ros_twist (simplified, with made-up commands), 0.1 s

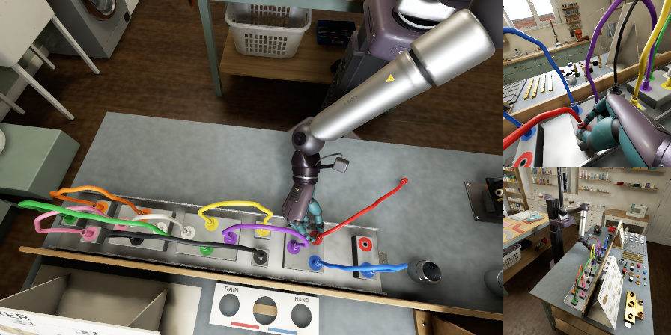R 641 -224 920, 47 56 -68, 77 -64 0, 3, tips 20 34 124, 16 59 125, 7 45 62, -10 43 56, -22 42 51. Base. Camera 747 -373 1506, -41 -5 -91, -13 99 1

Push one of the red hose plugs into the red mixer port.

twist: {linear: {x: -0.010, y: -0.005, z: 0.002}, angular: {x: 0.00, y: 0.00, z: 0.00}}
gripper: {position: 0.007}
thumb: {thumb_x: 0.002, thumb_y: -0.022, thumb_z: 0.003}
index: {index_x: -0.002, index_y: 0.025, index_z: 0.002}
middle: {middle_x: 0.000, middle_y: 0.000, middle_z: 0.000}
ring: {ring_x: 0.000, ring_y: 0.000, ring_z: 0.000}
little: {little_x: 0.000, little_y: 0.000, little_z: 0.000}
cmd_vel: {linear: {x: 0.000, y: 0.000}, angular: {z: 0.00}}
